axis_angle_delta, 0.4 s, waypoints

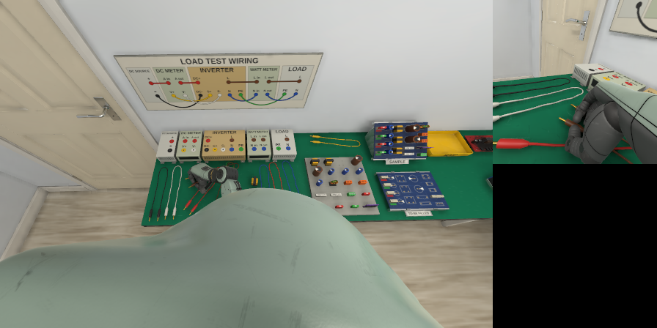R 385 357 0, -28 32 -91, 58 81 11, 0, tips 23 43 128, 25 68 130, 8 53 88, -14 49 78. Base. Head 15 61. Camera 93 17 888, 46 12 -88, 26 -97 0

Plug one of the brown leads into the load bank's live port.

position: 0.0 0.0 0.0; thumb: 0.0 0.4 -0.2; index: 0.0 -0.5 -0.2; middle: 0.0 0.0 -0.3; ring: 0.0 0.0 -0.3
base: 0.0 0.0 0.0
head: 0.1 0.0
